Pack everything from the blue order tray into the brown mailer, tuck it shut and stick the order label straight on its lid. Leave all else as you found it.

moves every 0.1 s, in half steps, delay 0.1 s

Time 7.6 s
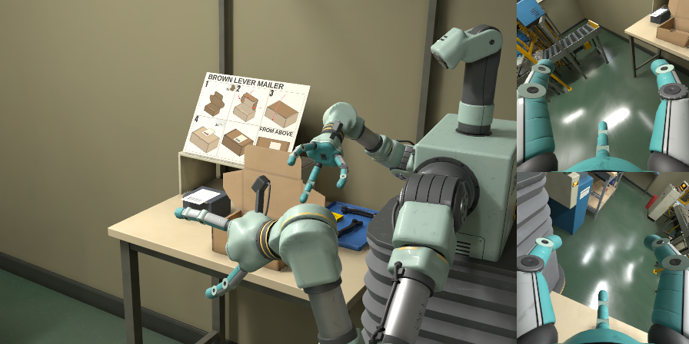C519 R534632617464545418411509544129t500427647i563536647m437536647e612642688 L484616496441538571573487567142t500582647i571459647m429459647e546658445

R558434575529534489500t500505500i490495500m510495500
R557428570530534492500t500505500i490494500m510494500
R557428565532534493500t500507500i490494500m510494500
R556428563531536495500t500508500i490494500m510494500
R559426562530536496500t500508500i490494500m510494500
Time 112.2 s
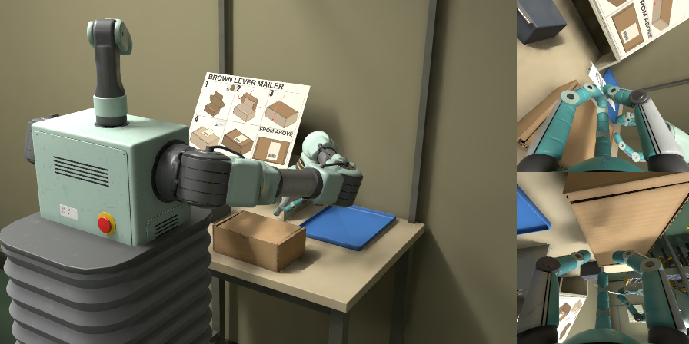C519 R518676683455583533413468462034t500472647i521512647m479512647e547626592 L486668693550528582514404524000t500508646i505497645m495497646e400632681

R513504501530482520500t500503500i498499500m502499500 L559532393505508499500
R513504501525486517500t500506498i494496497m506497497 L556538399503508499500
R509500501517492510500t500512496i486492493m514492493 L545542422499506502500
Rt500500501i499500500m500501500 L530546453492504507500
Rt500503499i496498498m504498498 L511540476481502512500e522494494
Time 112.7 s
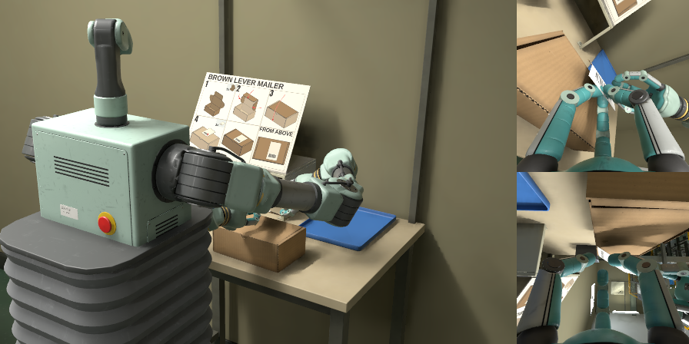C519 R522677683439567542424466445016t500481644i513507643m487507643e546635589 L500676671554525580514403521000t500508646i505497645m495497646e417647669

Rt500494503i510506505m490506505 L500532488470502520500e511478509
L495522493465500524500e504470516
L494516494464500526500
L496512495467500520500
L496510495474500517500
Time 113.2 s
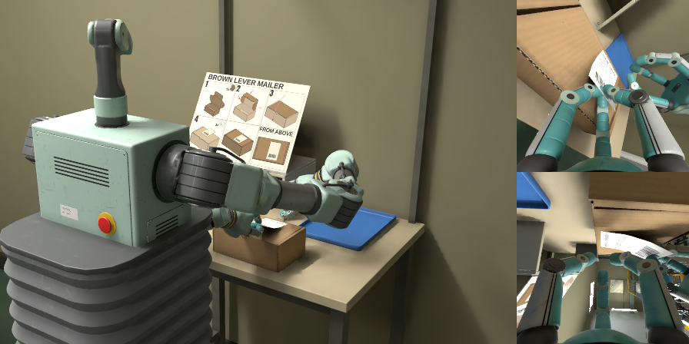C519 R522677684439566543424466444024t500479646i517510646m483510646e546635588 L501684667550545574526411537000t500508646i505497645m495497646e420645669

L497504498482500511500
hold
hold
hold
hold
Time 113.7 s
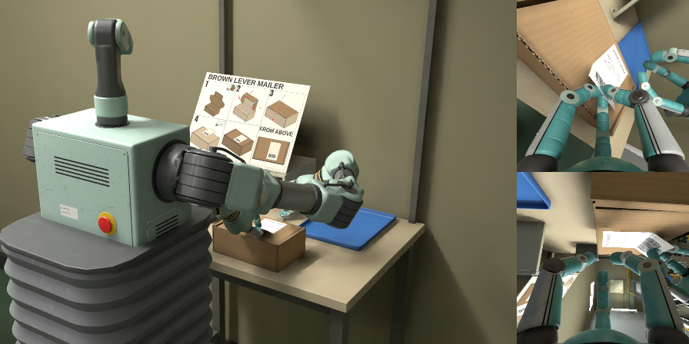C519 R522677684439567543424466444027t500478647i519511647m481511647e546635588 L501686667545560566534420550000t500508646i505497645m495497646e420642671

hold
R496496500 L496498500
R493496500 L493498500
hold
hold
R496498500
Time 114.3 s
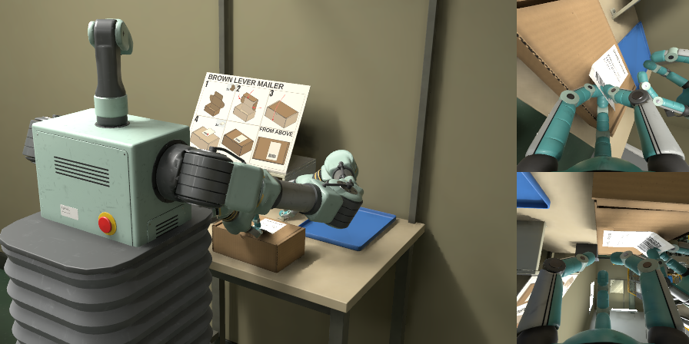C519 R521677684439567543424466444027t500478647i519511647m481511647e546635589 L501686667545560566534420550000t500508646i505497645m495497646e419642671

hold
hold
R481502493
R463508488
R443516483
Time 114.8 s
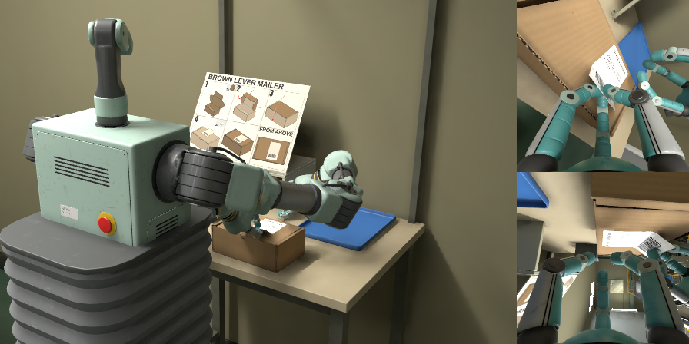C519 R520677684439567543424466444027t500478647i519511647m481511647e546635589 L501686667545560566534420550000t500508646i505497645m495497646e419642671

R437522482
R449530484
R467536490
R484536495
R492528498
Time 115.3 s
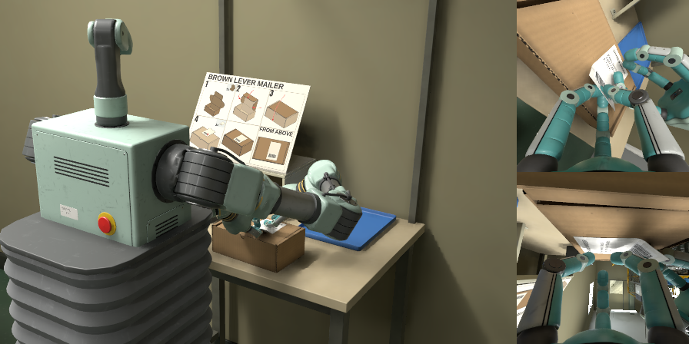C519 R510684681439567543424467444027t500478647i519511647m481511647e545641585 L500686667545560566534420550000t500508646i505497645m495497646e419642671

R497516498
R498510496
Ri502499500
Rt500497502
hold
Rt500496502i503498500
Rt500495502
Ri503498501 Lt500488494i486508491m514508491
Rt500494502 Lt500496498i495503497m505503497
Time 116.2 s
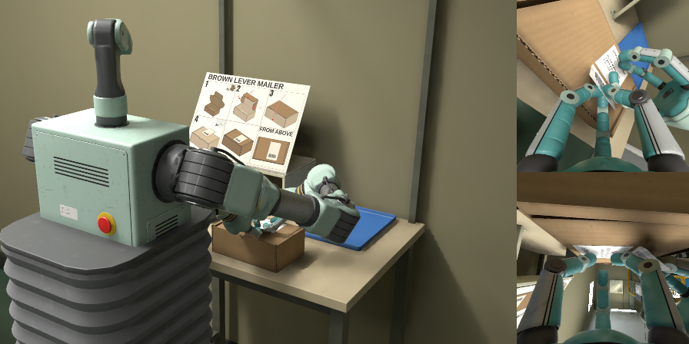C519 R510686681439566544424467444026t500480646i518512646m481511647e544643585 L500686667545560566534420550000t500508646i505497645m495497646e419642671

Ri504498501 Lt500501500i501500500m499500500
Rt500494503 Lt500502500i502499500m498499500
Rt500494503i504499501 Lt500503500i503499500m497498500
Rt500493503 Lt500504500i503498500m496498500
Lt500504500i504498500m493497500
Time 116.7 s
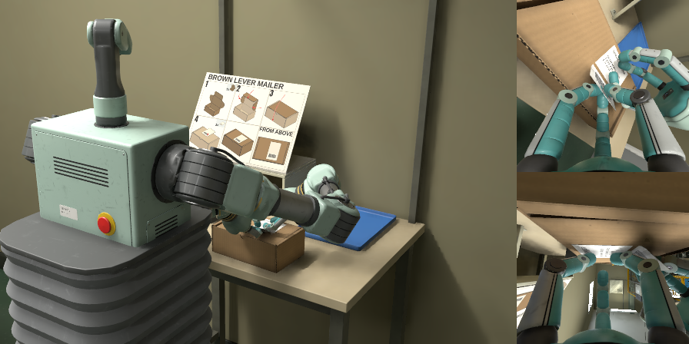C519 R510686681439566544424467444026t500480646i518511646m481511647e544643585 L500686667545560566534420550003t500511647i508495646m493496646e419642671

Li505497500m492496501
Rt500492503i505499502 Lm491496502
Li502499501m491497502
Rt500491503 L499496495m491498503
Ri505500501 L494494487m491498503
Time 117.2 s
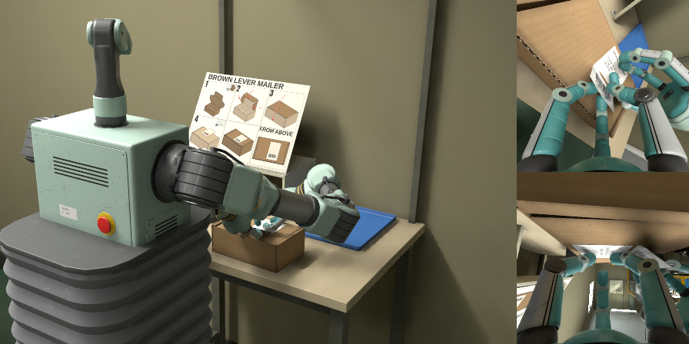C519 R510686681439566544424467444026t500480646i518510647m481511647e544643585 L500686667545560566534420550013t500515647i513492646m490492645e419642671

L487490479m491499503
Rt500491503i506500501 L481486466m491500502
Rt500490503 L473482454m495501501
L469480450m500502499
Rt500489503 L467480449m504502498
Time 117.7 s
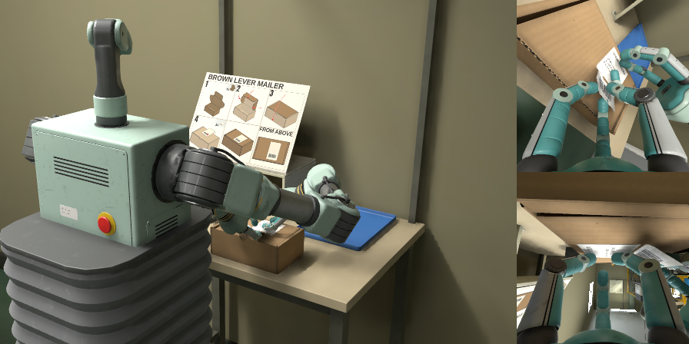C519 R510686681439566543424466444027t500480646i519513647m481511647e544643585 L497685663545560566534420550019t500515647i513492647m481490649e419644670

Rt500489503 L471486462m505501499
Rt500489503i505498501 L478488471m505501499
L485492482
R501508498
R501496498t500489503
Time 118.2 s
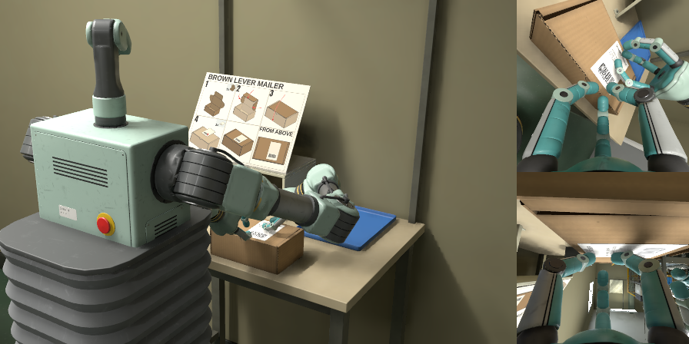C519 R509685681439566543424467444027t500479646i519512646m481511647e544643585 L492681655545560566534420550015t500515647i513492647m486492647e418650667

R499482497
R499468495
R494462490i500500501
R480466475t500504499i497501500
R470482460t500508498i496501499e521492471
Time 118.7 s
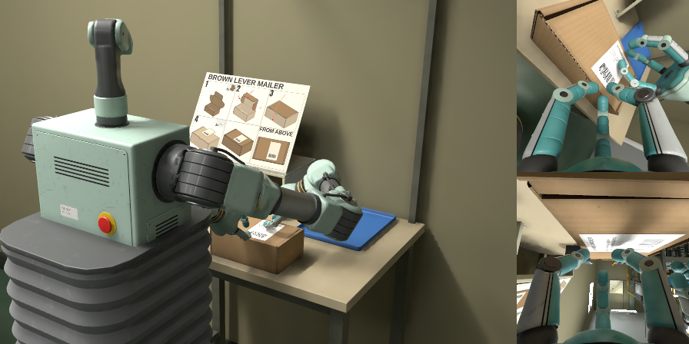C519 R510682680439567543424466444036t500469649i523510648m481511647e546641584 L492682655545560566534420550014t500515647i513492647m487493647e418650667

R468500456t500509498e518502469
R473514463e510510475 Le503488506
R482526478e495520488
R492534491
R497530498
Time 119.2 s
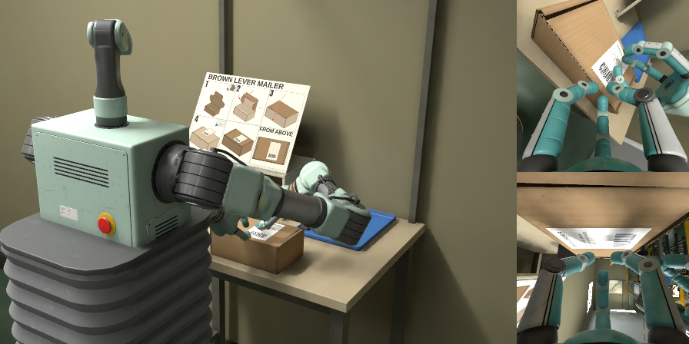C519 R504682673439567543424467444028t500478647i520511647m481511647e549641578 L492682655545560566534420550014t500515647i513492647m487493647e418650667

R497526498
R498514499
R498508496498500499500
R496492495t500497501
R498476496
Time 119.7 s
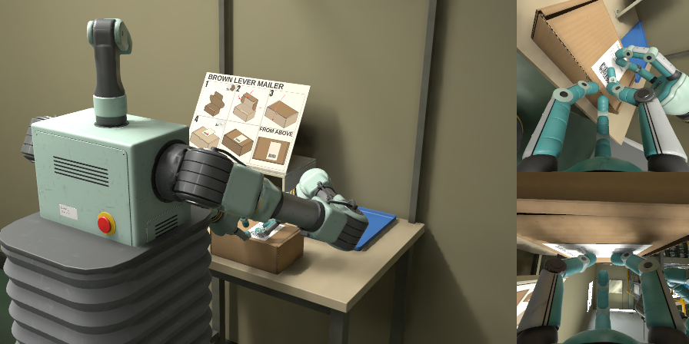C519 R504686673439566544424467444026t500480646i518512646m481511647e548644577 L492682654545560566534420550014t500515647i513492647m487493647e418649667

R500462500t500497501
R503456506t500499500
R513466521
R521482535t500501500
R525498540
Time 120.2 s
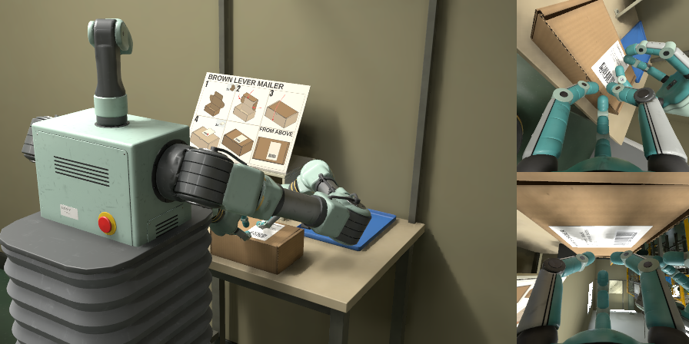C519 R505680674439567543424466444028t500477647i519511646m481511647e549640579 L492682655545560566534420550014t500515647i513492647m487493647e418649667

R519514532
R512526519
R502532508
R498532499
R497524498
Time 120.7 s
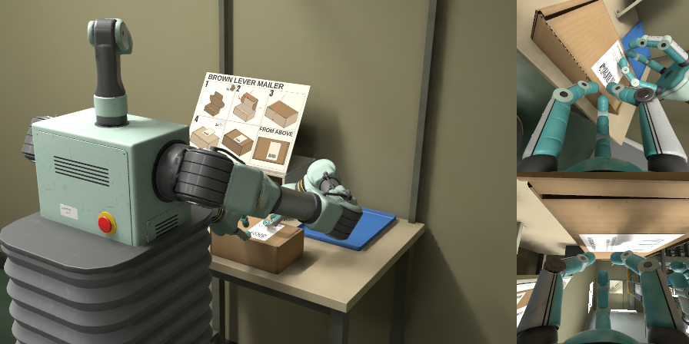C519 R510684681439567543424466444027t500478647i519511646m481511647e545641585 L492682655545560566534420550014t500515647i513492647m487493647e418649667

R497514498
hold
Rt500497501
hold
Rt500496501
hold
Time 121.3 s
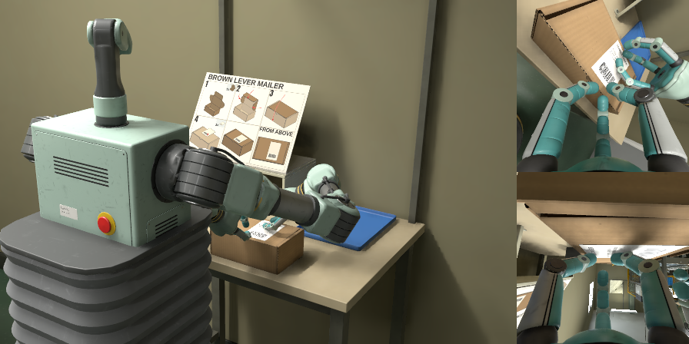C519 R510686681439566544424467444026t500480645i518512646m481511647e544643585 L492682655545560566534420550014t500515647i513492647m487493647e418649667

Rt500495502i502499501
R496506495t500495502 L497492501t500504500i503499500m497498500
R498494496i503499501 L493472505497502501500t500513500i510494500m489494500
R496480495t500494503i503499501 L486452517491506504500t500520500i517490500m482490500
R495466493 L469450538482508508500t500519500i517490500m483490500
R490458485t500498501i501500500 L454462556472512512500
R477468464500496500500t500502499i499501500 L438476571470512513500
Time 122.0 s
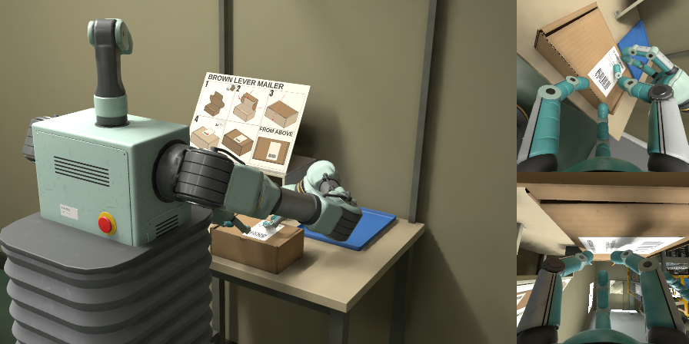C519 R510682680439567543424466444030t500475648i520510647m481511647e545641584 L489675659545566560538425554053t500535647i529483647m470483647e415644672

R464484442500494500500t500503499e525498461 L432478578469514510500
R462502439500494500500t500503499 L428472588471512502500
R467514449500494500500 L427462594476512493500
R480526470 L425458598486512485500
R490532485 L421460597493512480500e332486491
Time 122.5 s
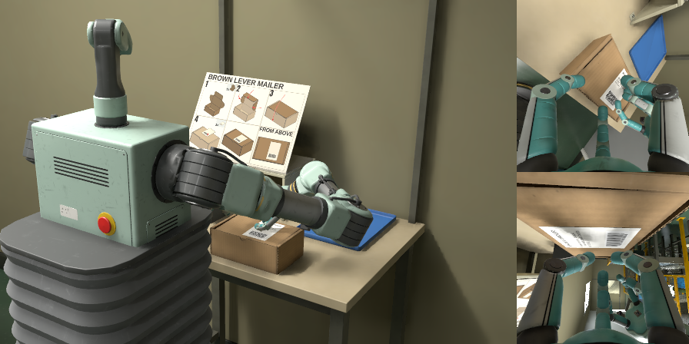C519 R503681670438567541426467442028t500478647i519511647m481511647e550641576 L474670677548578540546439565060t500538647i533481647m467481647e387631683

R496532495 L413460591505514475500
R498524499 L408458579513514473500
R498514499 L417458563516514477500
L433464549512510484500
Rt500497501 L461476531
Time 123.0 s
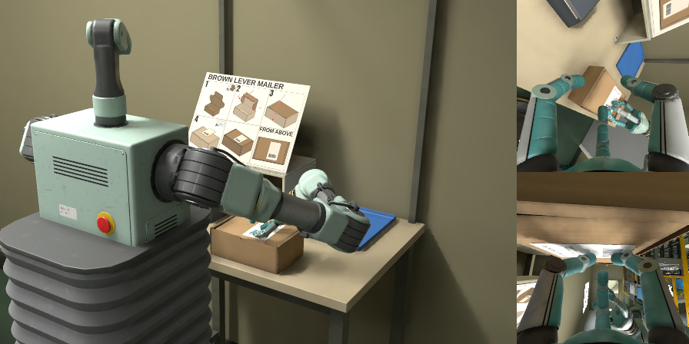C519 R503686669438566541426467441026t500480646i518512647m481511647e549644575 L456661695564566538541428557061t500538647i533481647m467481647e351627678

R499510495i502499500 L485488514502502497500
Rt500496501i502498500 L499496502
hold
Rt500495502
Ri503498500
Rt500495502
Rt500494502i503498500 L502500497
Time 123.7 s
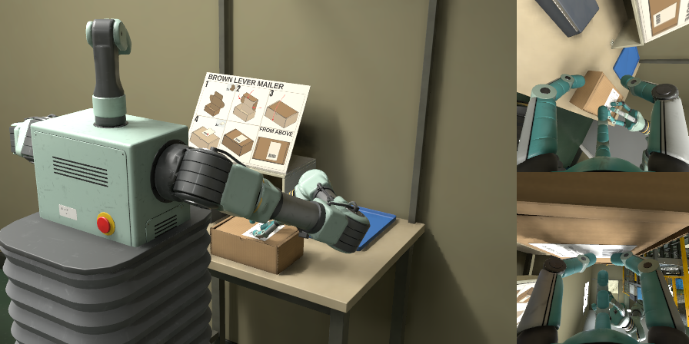C519 R503686669437566541426467441026t500480646i518511646m481511647e549644575 L453659699567564538540426555061t500538647i533481647m467481647e343625675

Rt500494503 L505500496
Ri503498501
Rt500493503i504498501
hold
hold
R502486492500504496500t500483502i512503501m493504500
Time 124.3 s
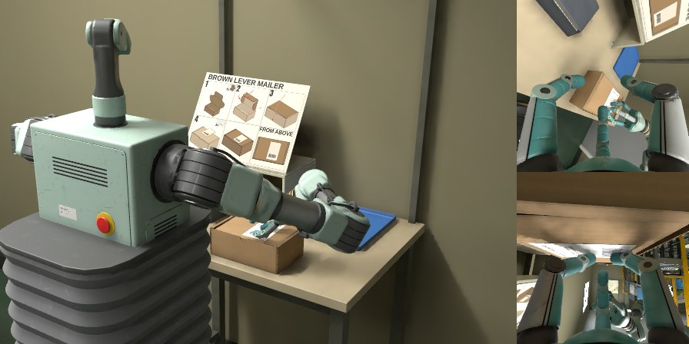C519 R503686669437566541426467441026t500480646i518511646m481511647e549644575 L453659698567564538540427555061t500538647i533481647m467481647e344625676

R510462487502510492500t500473501i521509501m486508500
R530448476507518483500t500471500i522511500
R546446464512524479500t500489499i510507500
R560458449515528474500t500504500i499502500
R565464443518530473500t500510500i495500500
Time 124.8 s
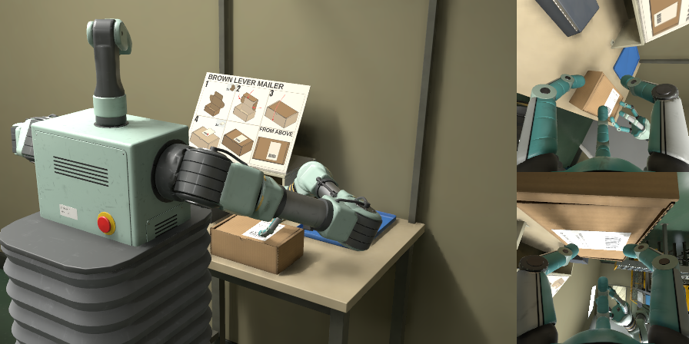C519 R509679666450570551417477449069t500453647i538520647m468519647e554640569 L453660699567564538540427555061t500538647i533481647m467481647e344625676

R573462438516530472500
R578454437516530472500
R582448439516530472500
R581448440516532472500
R574450444516532472500
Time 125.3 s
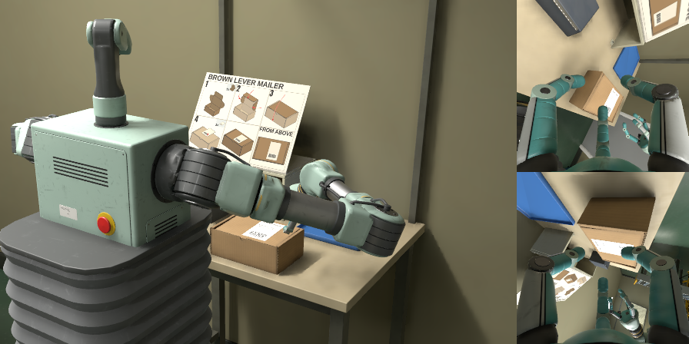C519 R524671654476571566406500466061t500462647i534519647m468519647e562633548 L453659698567564538540427555061t500538647i533481647m467481647e344625676

R566452446515532474500
R557456450513526477500
R547462458510520483500
R532474472504512489500
hold
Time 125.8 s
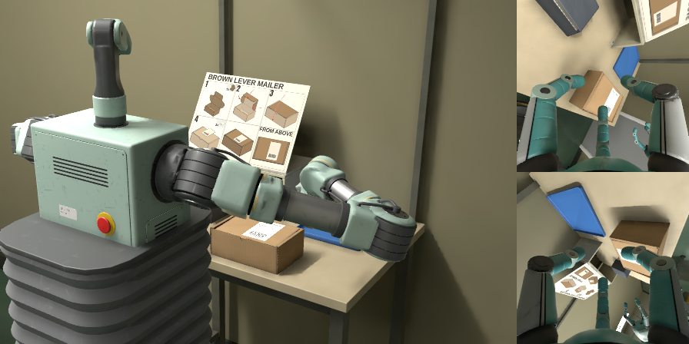C519 R541660642505564576403521489061t500462647i534519647m468519647e564628533 L453659698567564538540427555061t500538647i533481647m467481647e344625676

hold
hold
hold
hold
hold
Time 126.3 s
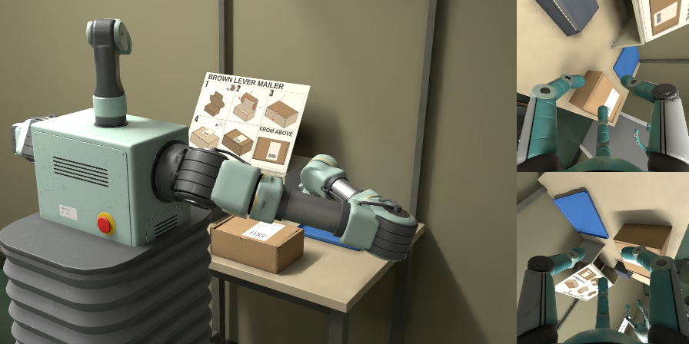C519 R542659642507564576403522491061t500462647i534519647m468519647e564627532 L453659698567564538540427555061t500538647i533481647m467481647e344625676

R499498497
hold
hold
hold
hold
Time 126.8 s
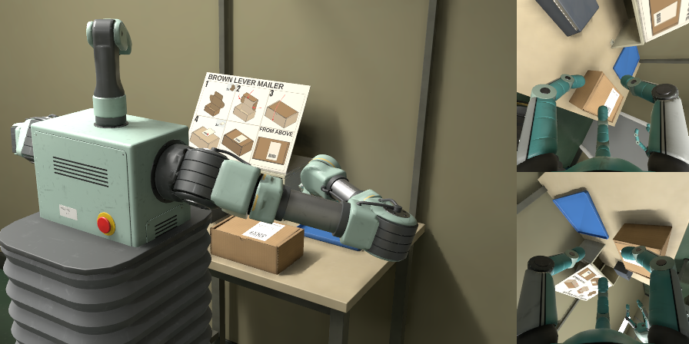C519 R542659642507564576403522491061t500462647i534519647m468519647e564627532 L453659698567564538540427555061t500538647i533481647m467481647e344625676

done
